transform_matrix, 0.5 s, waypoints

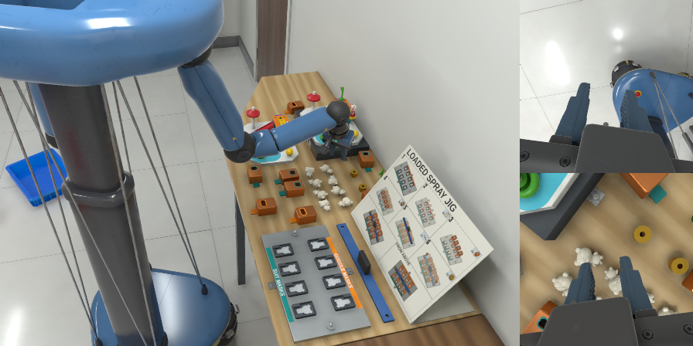R 361 -622 909, 34 -10 -94, -29 -96 0, 31. L 389 398 860, 0 0 -100, 4 -100 0, 37. Base. Camera -948 -574 1894, 75 13 -64, 18 -98 1
right matrix: 0.896 -0.289 0.337 0.361 -0.272 -0.957 -0.097 -0.622 0.351 -0.004 -0.936 0.909; gripper: 0.031
left matrix: 0.999 0.041 -0.001 0.389 0.041 -0.999 -0.001 0.398 -0.001 0.001 -1.000 0.860; gripper: 0.037
base: 0.000 0.000 0.000

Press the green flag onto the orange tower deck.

right matrix: 0.754 -0.592 0.285 0.336 -0.553 -0.806 -0.210 -0.765 0.355 0.001 -0.935 0.896
